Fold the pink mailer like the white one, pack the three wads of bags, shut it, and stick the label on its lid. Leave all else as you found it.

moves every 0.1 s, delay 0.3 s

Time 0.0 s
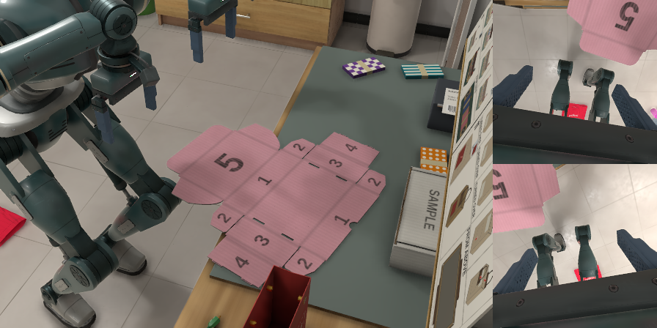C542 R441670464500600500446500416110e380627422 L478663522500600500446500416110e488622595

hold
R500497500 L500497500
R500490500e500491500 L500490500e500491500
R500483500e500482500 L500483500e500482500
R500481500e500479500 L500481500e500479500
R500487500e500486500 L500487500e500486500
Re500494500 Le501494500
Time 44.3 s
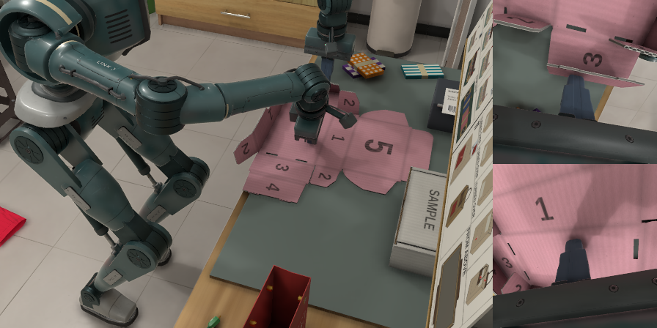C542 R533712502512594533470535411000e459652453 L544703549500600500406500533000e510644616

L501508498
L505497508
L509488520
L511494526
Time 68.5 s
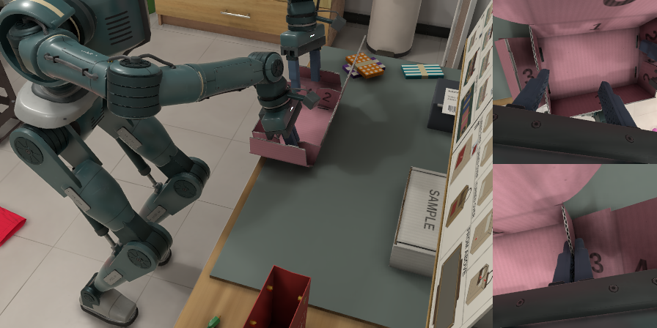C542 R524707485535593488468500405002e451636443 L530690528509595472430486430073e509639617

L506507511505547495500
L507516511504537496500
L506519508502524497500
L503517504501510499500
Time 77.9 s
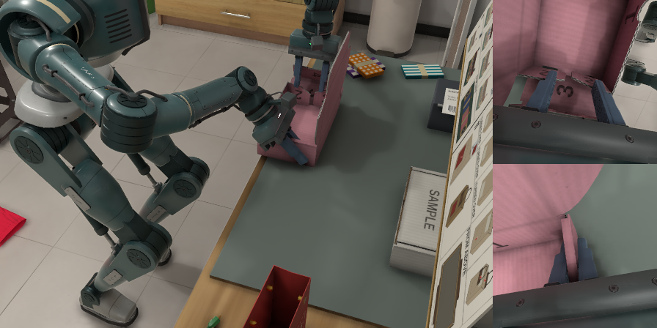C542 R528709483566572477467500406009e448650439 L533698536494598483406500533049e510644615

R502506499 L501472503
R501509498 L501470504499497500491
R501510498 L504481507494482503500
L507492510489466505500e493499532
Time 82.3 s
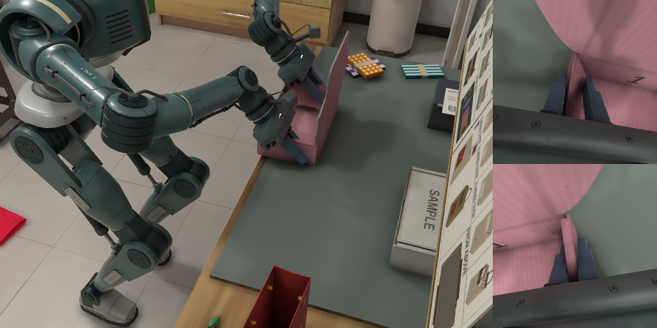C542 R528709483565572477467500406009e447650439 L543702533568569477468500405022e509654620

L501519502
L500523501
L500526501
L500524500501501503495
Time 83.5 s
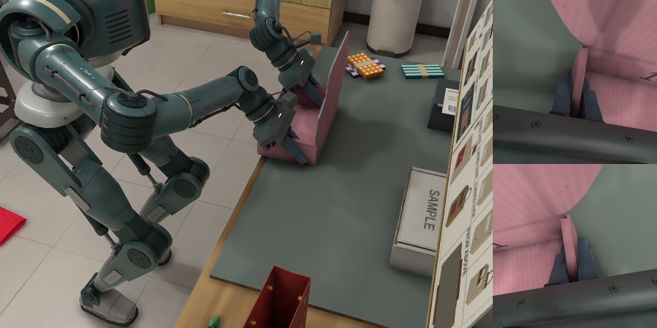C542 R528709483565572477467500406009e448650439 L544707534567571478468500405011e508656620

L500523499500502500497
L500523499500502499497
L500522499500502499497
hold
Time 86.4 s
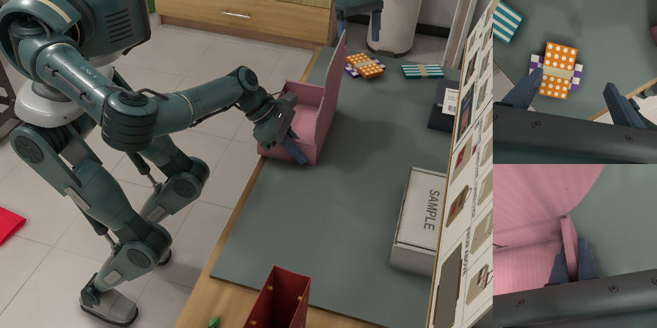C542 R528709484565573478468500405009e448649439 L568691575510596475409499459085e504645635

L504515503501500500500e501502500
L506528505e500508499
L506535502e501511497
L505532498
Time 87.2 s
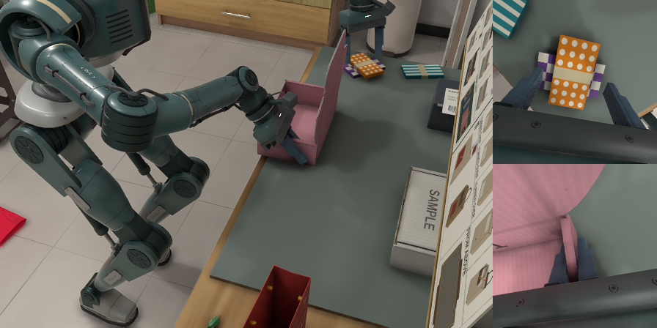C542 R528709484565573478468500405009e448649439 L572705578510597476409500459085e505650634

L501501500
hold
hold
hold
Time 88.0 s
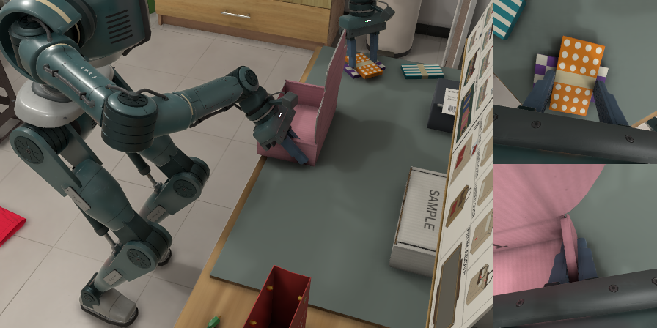C542 R528709484565573478468500405009e448649439 L572707578511597476409500459053e505650633

L498473500500500500490
L488462489
L475462478
L460469480
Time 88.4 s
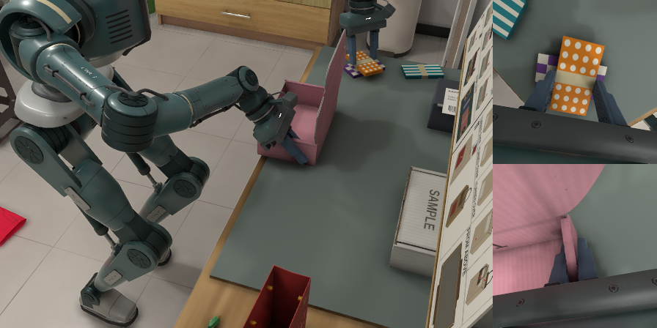C542 R528709484565573478468500405009e448649439 L572703578511596476409500459052e505650634

L449481489500501501500e488490524
L444491493500503501500e486493526
L445497488500507502500
L456500470500517502500
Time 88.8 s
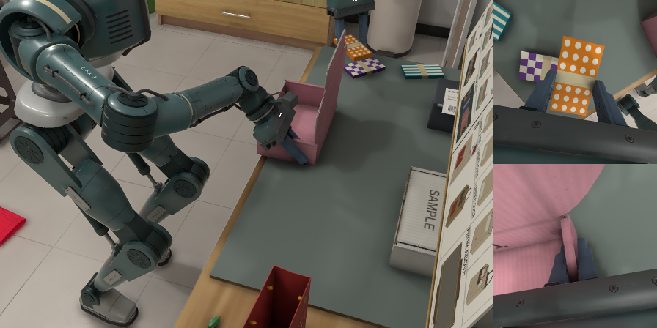C542 R528709484565573478468500405009e448649439 L559688571512596476409501459052e503644638

L468502453500526501500
L477502442500530501500
L480503441500530501500e519500455
L482503442499530500500e517499450
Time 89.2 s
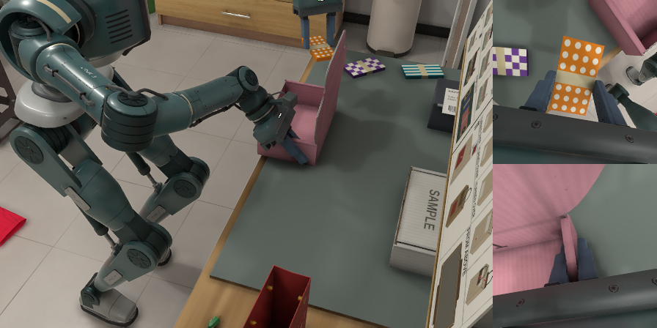C542 R528709484565573478468500405009e448649439 L538687563507597475403500476052e500642644

L483503441499529500500e514501446
L487508440500520500500e510502444
L492514444500509500500e506505447
L497524465e502510469
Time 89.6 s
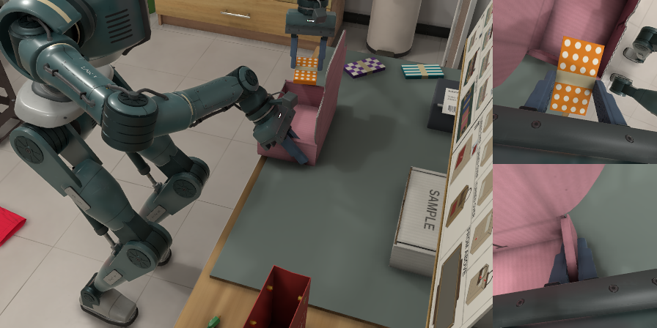C542 R528709484565573478468500405009e448649439 L530687538495597475402500520052e508642625

L500533487499500500500e500515491
L501538499e500517501
L501537501
L501528501
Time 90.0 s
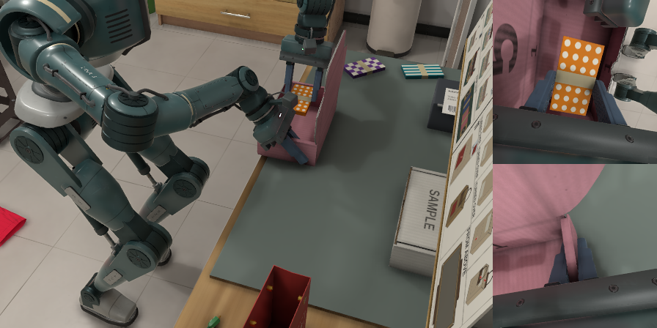C542 R528709484565573478468500405009e448649439 L526695519491597476406499533052e511645605

L501519501500500499512
L501510500
L501504499500500500500
hold
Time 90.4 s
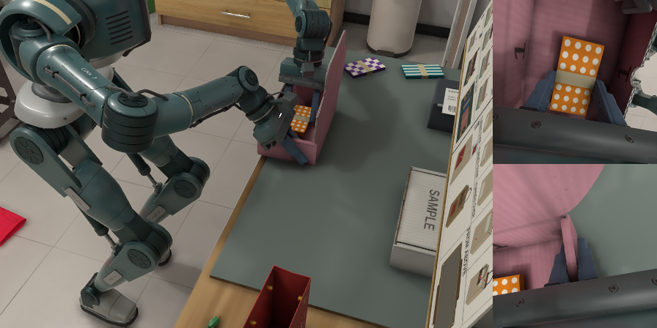C542 R528709484565573478468500405009e448650439 L526708520491596475406500533052e510652605

hold
hold
L500482500
L499464501
L498455501
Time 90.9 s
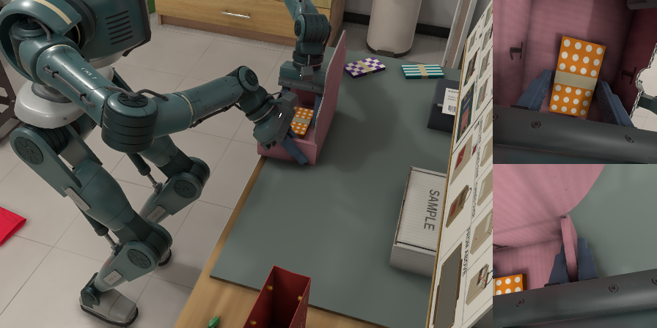C542 R528709484565573478468500405009e448650439 L526709520492597475406500533064e510653605

L499459504501500500521e500479503
L507468521501503500500e499481516
L517479540502506499500
L524491551504514498500
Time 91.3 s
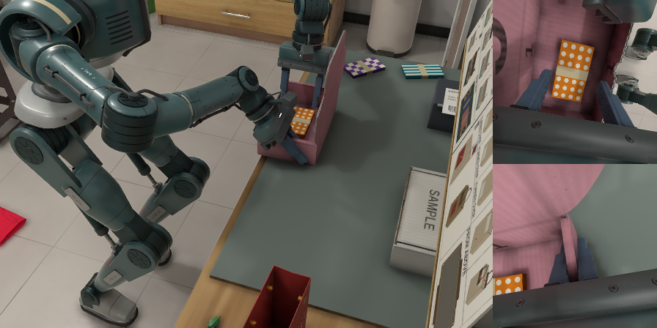C542 R528709484565573478468500405009e448650439 L525695520492597475406501533064e511647606

L527497551505522496500
L531501550507526495500
L535501549507526494500e496496517
L540501548507527494500e497495512
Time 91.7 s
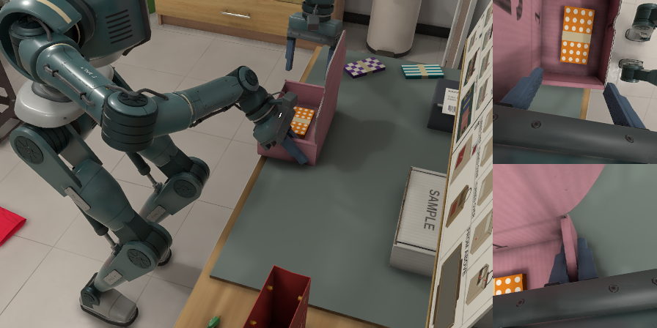C542 R528709484565573478468500405009e448649439 L532687537491598480412502547085e510642616

L543502546507526494500e498496507
L547505544507525494500e499497502
L551509543506523495500e500499497
L551521538504515497500
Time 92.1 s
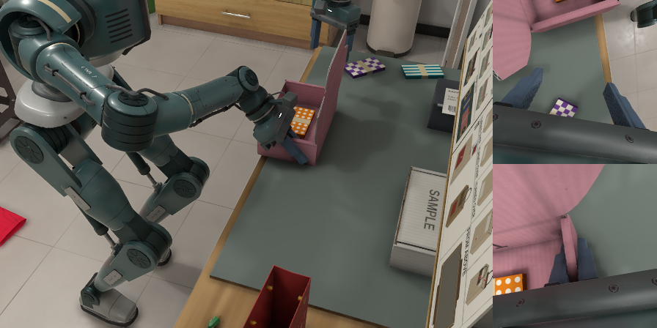C542 R528709484565573478468500405009e448649439 L547686558495600492436502577085e508641623

L546530531502506498500
L530524519
hold
hold
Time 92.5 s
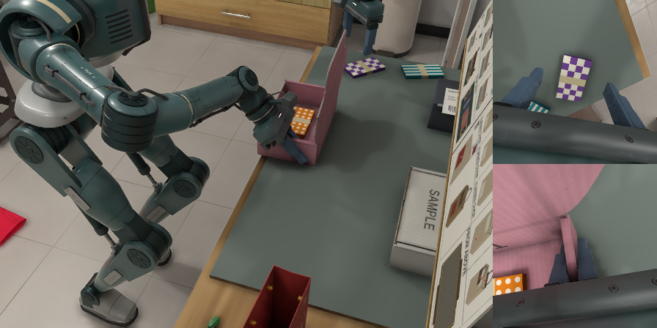C542 R528709484565573478468500405009e448649439 L567692575499600500458500591085e508641622

hold
hold
hold
hold
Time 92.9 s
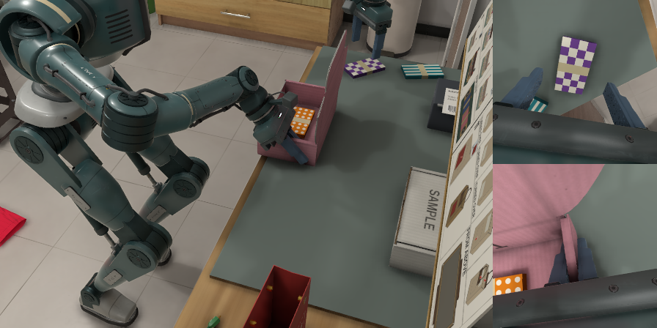C542 R528709484565573478468500405009e448649439 L572696578500600500459500591085e509644619

L502502499
hold
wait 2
L502515500500499500500
L503529501
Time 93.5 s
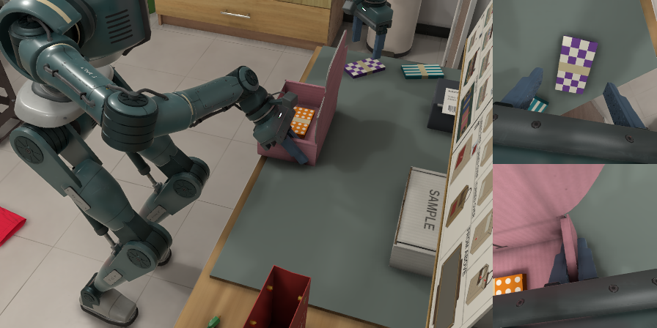C542 R528709484565573478468500405009e448649439 L573697578500600500458500591085e509644618

L503536501500499500500
L502532500500499500500
L501521500
hold
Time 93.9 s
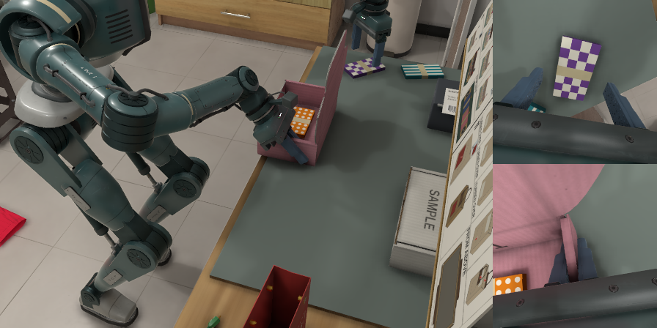C542 R528709484565573478468500405009e448649439 L573704579500600500457500590085e509647618

hold
L501500499500500500461
hold
hold
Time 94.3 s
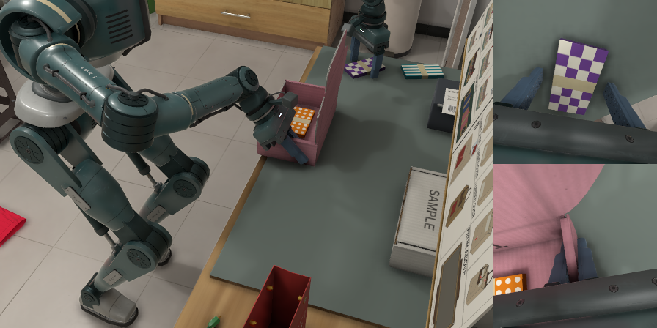C542 R528709484565573478468500405009e448649439 L573711579500600500457500590085e509651617

hold
hold
hold
hold
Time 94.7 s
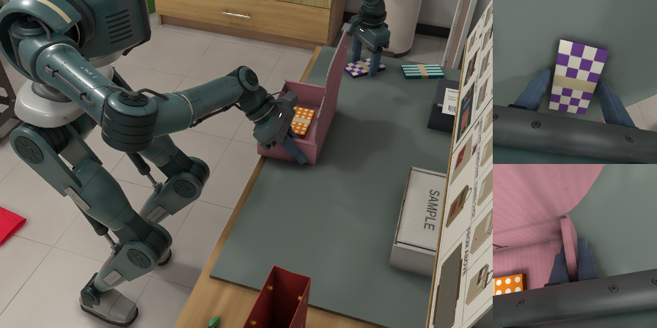C542 R528709484565573478468500405009e448649439 L573711579500600500457500590062e509651617

hold
hold
hold
L501488500500500501490
L500473498
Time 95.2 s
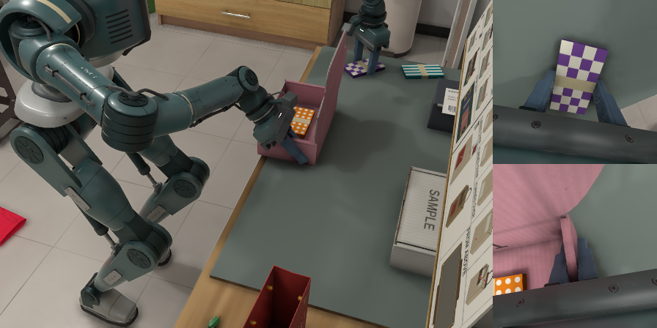C542 R528709484565573478468500405009e448649439 L573711579500600500457500590052e509651617

Re499507499 L491459487500500500500e500478504
L479455478e499475507
L464460480
L451471488
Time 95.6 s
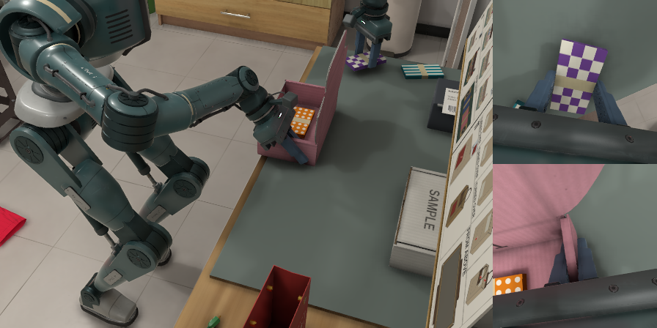C542 R528709484565573478468500405009e448649439 L573703578500600500457500590052e509649617

L442485494
L441494491500497502500
L450500474500485502500e497497507
L464502455500473501500e506496481
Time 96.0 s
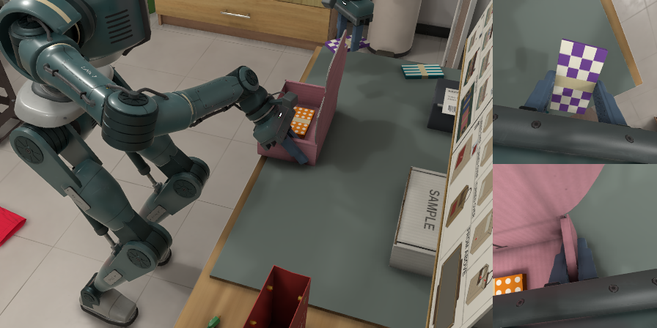C542 R528709484565573478468500405009e448649439 L556688571501600500457500590052e507641626

L472502442500467501500e511496462
L478502440500467501500e510497456
L481502439500467500500e508497451
L483504439500468500500e505499448
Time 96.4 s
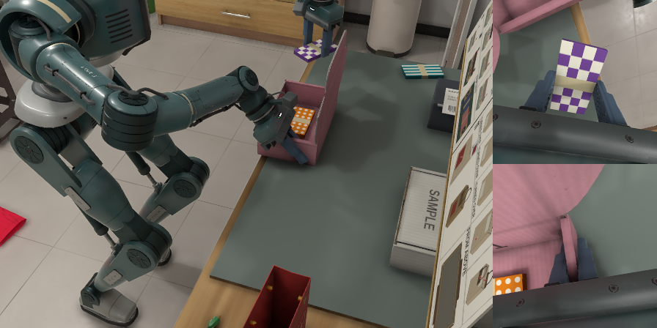C542 R528709484565573478468500405009e448649439 L537687558500600500435500576052e506639628

L486508438499477500500e501500446
L491514442499488500500
L496521463
L500528486
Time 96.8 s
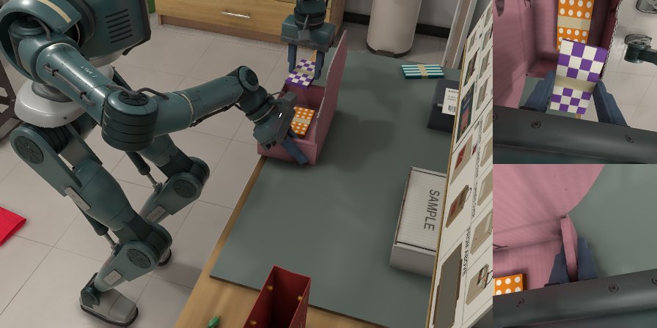C542 R528709484565573478468500405009e448649439 L528688532500600500408499539052e510638607

L502532499
L501532501
L501525501
L501518500500500500511
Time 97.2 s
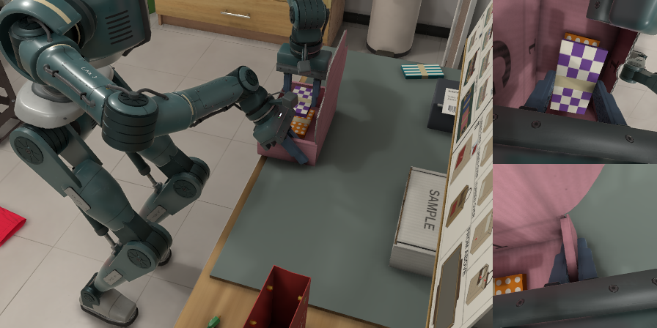C542 R528709484565573478468500405009e448649439 L526697519500600500406500533052e509642592

L501510500
hold
hold
hold
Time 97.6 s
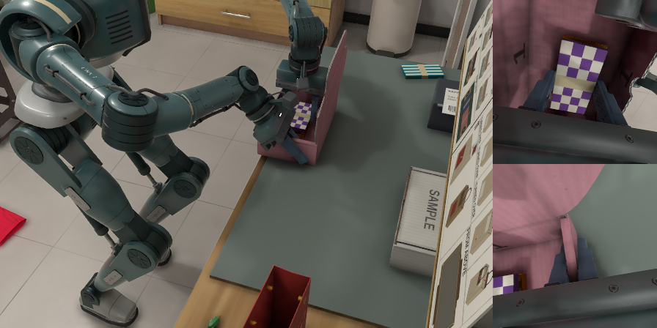C542 R528709484565573478468500405009e448649439 L526707519500600500406500533058e510648593

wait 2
L500485500
L498469500e500481502
L498461500
L500463503500500500521
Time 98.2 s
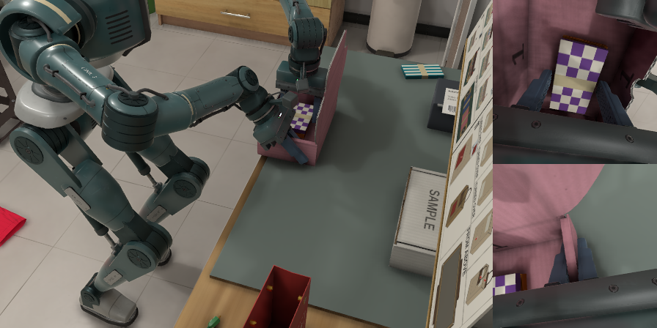C542 R528709484565573478468500405009e448649439 L526707520500600500406500533063e510648593

L511472516500499500500
L522482530499495499500
L525491536494483496500
L523497533490471493500e499499550
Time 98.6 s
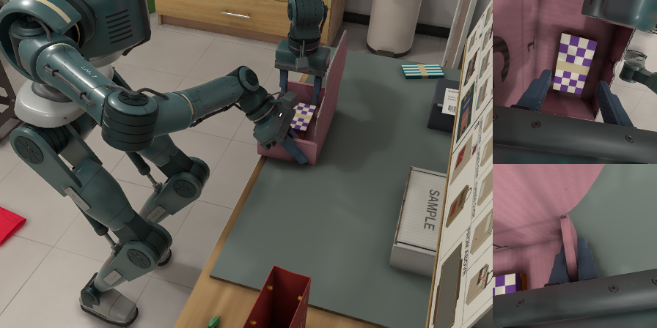C542 R528709484565573478468500405009e448649439 L526692520500600499406500533063e510640594

L523500531487464491500e496500551
L526501530487463491500e494502545
L529501530487463491500
L532502529487464491500
